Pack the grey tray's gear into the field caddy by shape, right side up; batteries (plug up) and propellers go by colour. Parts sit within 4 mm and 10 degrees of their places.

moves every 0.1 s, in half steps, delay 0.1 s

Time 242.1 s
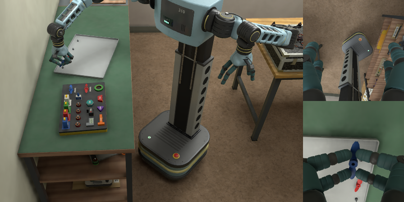C544 R385778610500600500400500508004t519490608i519511609m481511609r481489609e432694664 L597712513500600500402500479112t519566631i519434631m481434631r481566631e654688553

R567488341500476500500e492498394
R569494340500476500500
R564498348500478500500t500501501i500498498r500502498
R559502361497480500500
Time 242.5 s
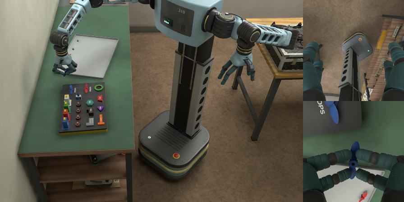C544 R395776586500600501400500496004t519490608i519511609m481511609r481489609e431693650 L597712512500600500402500479112t519566631i519434631m481434631r481566631e654688553

R549508388497484500500
R535518422497488500500
R521520453498492501500
R511520478
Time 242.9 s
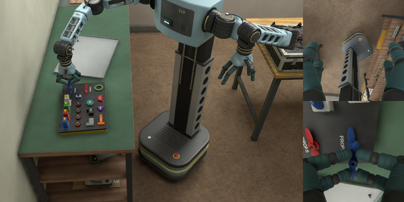C544 R402777569500600500401500488004t519491609i519511609m481510609r481489609e433695635 L597713512500600500402500479112t519566631i519434631m481434631r481566631e654688553

R504514492
hold
hold
hold
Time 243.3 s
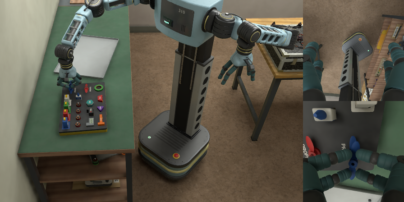C544 R403779567500600500401500487004t519491609i519511609m481510609r481489609e434697631 L597712512500600500402500479112t519566631i519434631m481434631r481566631e654688553

hold
hold
hold
R500500503
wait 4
R502498503498496494500
R501500502496492488500
R501500502496490483500
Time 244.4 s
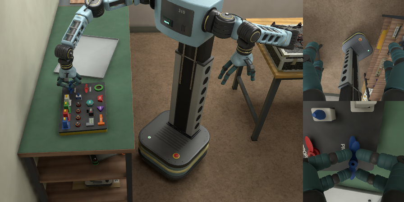C544 R403780567500600500401500486004t519491609i519511609m481510609r481489609e434697631 L597712512500600500402500479112t519566631i519434631m481434631r481566631e654688553

R501502502495488482500
R501500502495488482500
R500500503495488482500
R501500502493488480500
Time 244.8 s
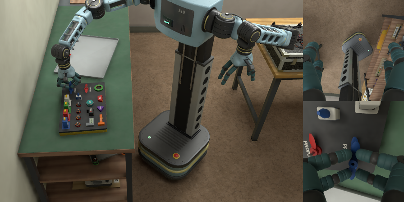C544 R403780567509600498402509481004t519491609i519511609m481510609r481489609e435699630 L597712512500600500402500479112t519566631i519434631m481434631r481566631e654688553

R501502502495488482500
R502506503495492486500
R501508502
R502510503
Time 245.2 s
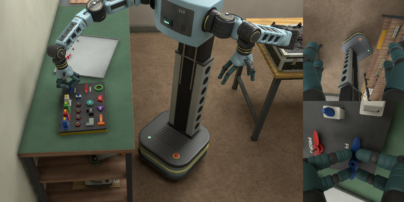C544 R403780567519598496405517474004t519491609i519511609m481510609r481489609e437701627 L597712512500600500402500479112t519566631i519434631m481434631r481566631e654688553

R502512503
R501512502
R501512502
R501512502
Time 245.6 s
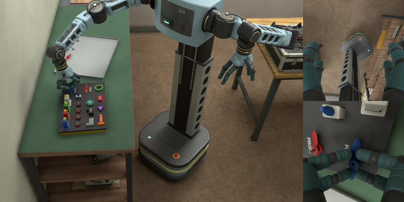C544 R403782567520598496405519474004t519491609i519511609m481510609r481489609e438703626 L597712512500600500402500479112t519566631i519434631m481434631r481566631e654688553

R500512503t500501499i500499499r500502499
Ri500499500
hold
hold
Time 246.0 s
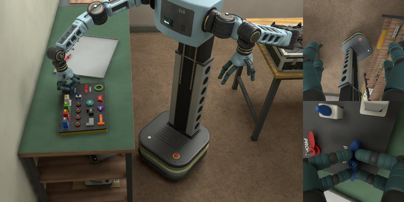C544 R403784567520598496405519474003t519491609i519510608m481510609r481490609e438704624 L597712512500600500402500479112t519566631i519434631m481434631r481566631e654688553

hold
hold
hold
R502500503
R502502503t500498500i500502500m500501499r500499499
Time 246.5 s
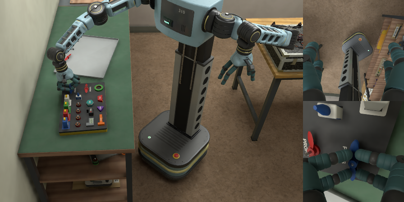C544 R403784567520598496405519474002t519491608i519510608m481510609r481490609e438704624 L597712512500600500402500479112t519566631i519434631m481434631r481566631e654688553

Rt500494501i500506501m500505500r500495500
Rt500491501i500508501m500507500r500492501
R501500502
R501496502t500496500i500504500m500504500r500496500
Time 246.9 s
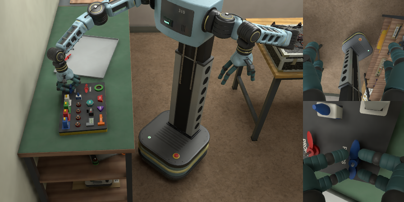C544 R403785567520598496405518474015t519484609i519515609m481515609r481485609e438704624 L597712512500600500402500479112t519566631i519434631m481434631r481566631e654688553

R501482504
R498468514498502501500
R490468548500510503500
R481478589502518506500
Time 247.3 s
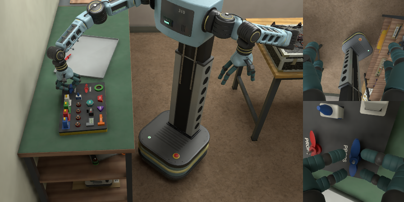C544 R403783567520598496405518474020t519482609i519518609m481518609r481482609e438703626 L597713512500600500402500479112t519566631i519434631m481434631r481566631e654688553

R472490627503526508500
R468496654504532509500
R465498666505536511500
R464498672505538511500
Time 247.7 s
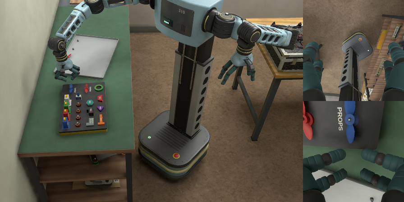C544 R398781585515599495402514487020t519482609i519518609m481518609r481482609e432699643 L597712512500600500402500479112t519566631i519434631m481434631r481566631e654688553

R464498672505538511500
R464498672507536510500
R462498673507536510500
R464500672509536509500
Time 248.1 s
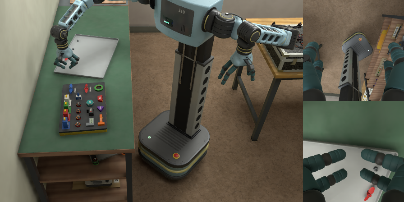C544 R392780610508600495401508507020t519482609i519518609m481518609r481482609e433695665 L597712512500600500402500479112t519566631i519434631m481434631r481566631e654688553

R464506669509536509500
R466514658509534509500
R473526629507528507500
R480538597506520505500
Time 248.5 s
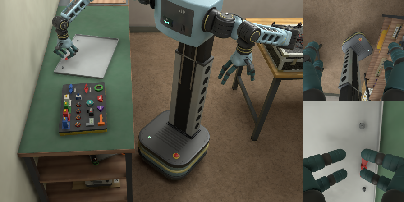C544 R387781632503600497403503523020t519482609i519518609m481518609r481482609e437693680 L597712513500600500402500479112t519566631i519434631m481434631r481566631e654688552

R487538558505512504500
R495534531
R499522513
R502512503501502502500
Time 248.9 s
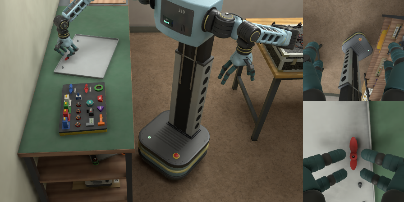C544 R384787645501600500405501532020t519482609i519518609m481518609r481482609e439694682 L597712512500600500402500479112t519566631i519434631m481434631r481566631e654688552

hold
hold
hold
hold
hold
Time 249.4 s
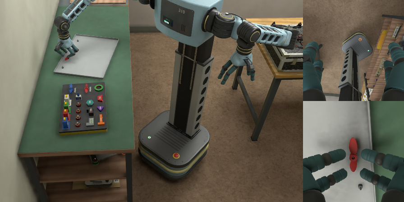C544 R384788645500600500405500533020t519482609i519518609m481518609r481482609e438694682 L597712512500600500402500479112t519566631i519434631m481434631r481566631e654688552

hold
R502498499
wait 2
R503510500
R501520502
R502526503
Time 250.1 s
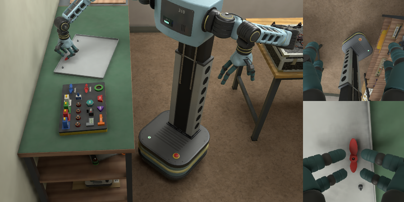C544 R384789645500600500405500533020t519482609i519518609m481518609r481482609e438694681 L597712512500600500402500479112t519566631i519434631m481434631r481566631e654688552

R501522502
R503514500
hold
hold
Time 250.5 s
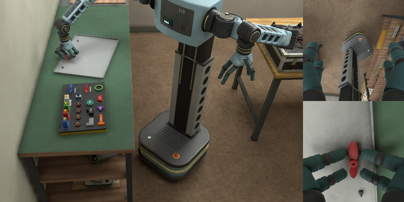C544 R384792645500600500405500533020t519482609i519518609m481518609r481482609e438696680 L597712512500600500402500479112t519566631i519434631m481434631r481566631e654688552

R501500502
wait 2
Rt500505500i500495500m500495500r500505500
hold
Rt500505500i500495500m500495500r500505500
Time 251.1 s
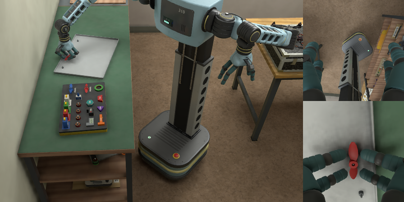C544 R384793645500600500405500533018t519483609i519517609m481517609r481483609e438696680 L597712512500600500402500479112t519566631i519434631m481434631r481566631e654688552

Rt500505500i500495500m500495500r500505500
Rt500505500i500495500m500495500r500505500
Rt500505500i500495500m500495500r500505500
Rt500500499i500499499m500499499r500501499
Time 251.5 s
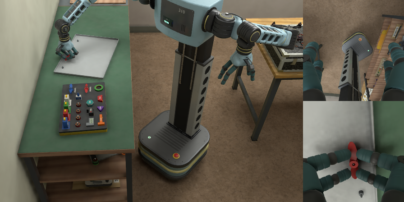C544 R384792645500600500405500533006t519490609i519512609m481511609r481489609e438696680 L597712512500600500402500479112t519566631i519434631m481434631r481566631e654688552

Ri500499498
hold
R501496502
R503490500
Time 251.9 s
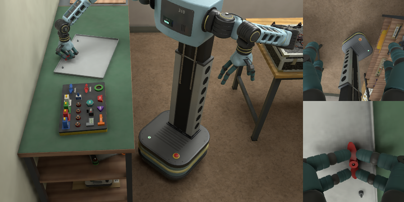C544 R384792645500600500405500533006t519489609i519511609m481511609r481489609e438696680 L597712512500600500402500479112t519566631i519434631m481434631r481566631e654688552

R503480500
R503472500
R503460498
R506450491
